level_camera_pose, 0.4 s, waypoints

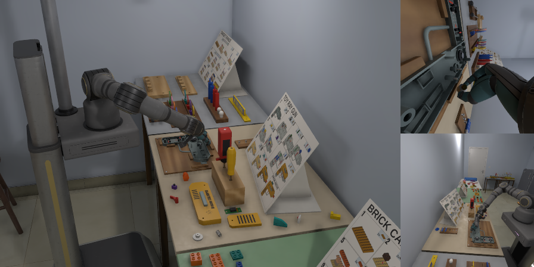R 25 857 1577, 58 79 22, -22 -10 97, 7, tips 13 26 104, 13 53 105, 6 37 57. Base. Camera 901, 0 46 89, 100 1 0
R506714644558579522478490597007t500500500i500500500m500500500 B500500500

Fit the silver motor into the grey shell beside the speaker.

R506712644558579522478490597000t501505499i501495499
